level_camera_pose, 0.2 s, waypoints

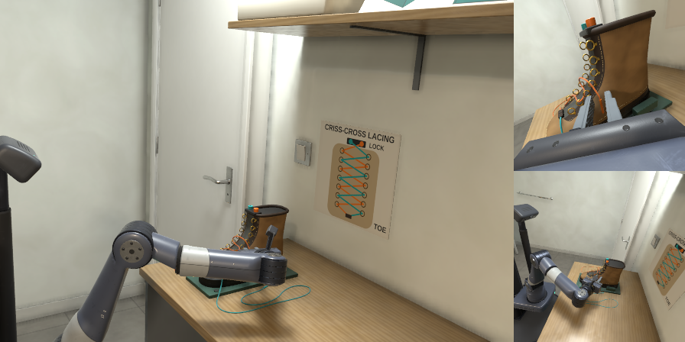R 15 532 1342, -24 18 95, 97 -2 24, 22. Base. Camera 642, 1 21 98, 100 -6 0
R504633586476518595597498524022 B500500500

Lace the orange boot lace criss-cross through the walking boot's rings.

R503634587476518595597498524000
